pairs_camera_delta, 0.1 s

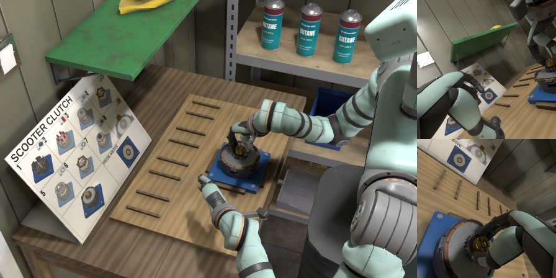R 89 27 1357, 1 73 68, -63 -52 57, 31, tips 13 17 104, 20 60 105, 6 60 105. L 2 140 1211, -15 12 98, 55 84 -2, 33, tips 13 -8 92, 13 -70 92, 6 -37 62. Base. Camera 1043, 0 -73 -68

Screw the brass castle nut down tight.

R: position x=+0 y=-1 z=+1 rotation rx=-0.7 ry=-15.5 rz=-14.5 grip=+1 thumb thumb_x=+0 thumb_y=+0 thumb_z=+0 index index_x=+0 index_y=+1 index_z=+0 middle middle_x=+0 middle_y=+0 middle_z=+0 | L: position x=+0 y=+0 z=+1 rotation rx=-0.1 ry=+0.0 rz=+0.0 grip=+1 thumb thumb_x=+0 thumb_y=+1 thumb_z=+0 index index_x=+0 index_y=+0 index_z=+0 middle middle_x=+0 middle_y=+0 middle_z=+0 | base forward=+0 left=+0 turn_left=+0.0
